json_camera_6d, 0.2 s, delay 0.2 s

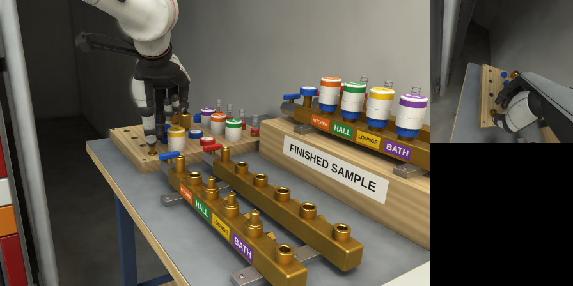R -136 -20 826, -2 94 34, -1 -34 94, 23, tips 21 45 177, 34 88 178, 9 89 178, -14 57 94, -30 55 85. Base. Camera 1202, 2 -94 -34
{"arm": {"position": [-0.136, -0.020, 0.826], "rotation": [-1.000, -0.016, -0.016, -0.009, -0.340, 0.940], "gripper": 0.023, "thumb": [0.021, 0.045, 0.177], "index": [0.034, 0.088, 0.178], "middle": [0.009, 0.089, 0.178], "ring": [-0.014, 0.057, 0.094], "little": [-0.030, 0.055, 0.085]}, "base": [0.000, 0.000, 0.000]}

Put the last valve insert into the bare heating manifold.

{"arm": {"position": [-0.137, 0.000, 0.832], "rotation": [-1.000, -0.017, -0.016, -0.009, -0.340, 0.941], "gripper": 0.023, "thumb": [0.021, 0.045, 0.177], "index": [0.033, 0.088, 0.178], "middle": [0.009, 0.089, 0.178], "ring": [-0.014, 0.057, 0.094], "little": [-0.030, 0.055, 0.085]}, "base": [0.000, 0.000, -0.001]}
